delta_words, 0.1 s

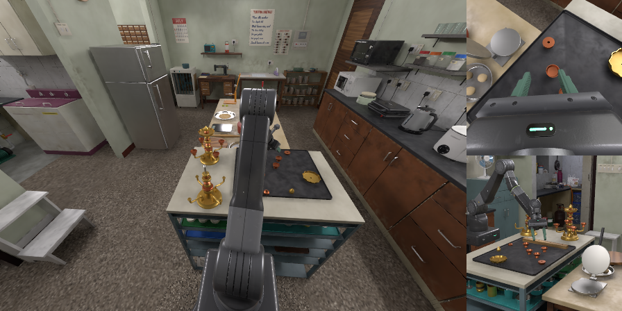R 261 568 804, 51 75 43, 65 0 -76, 57. Base. Camera 679, 0 61 79, 100 0 0

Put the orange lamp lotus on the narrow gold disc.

R right 44 down 18 away 30 cw 2
